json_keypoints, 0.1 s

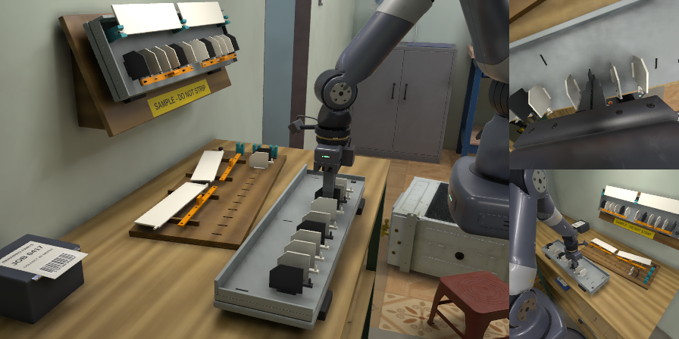R 416 175 73, -1 0 -100, 0 -100 0, 1. Base. Camera 265 1096 467, 30 -89 -34, -94 -33 2
{"arm": {"points": [417.0, 175.8, 192.8, 416.1, 186.2, 72.8, 416.0, 164.8, 72.9]}, "base": [0.0, 0.0, 0.000]}

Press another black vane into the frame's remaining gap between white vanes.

{"arm": {"points": [416.3, 176.2, 187.4, 415.4, 186.1, 67.4, 415.4, 165.7, 67.4]}}
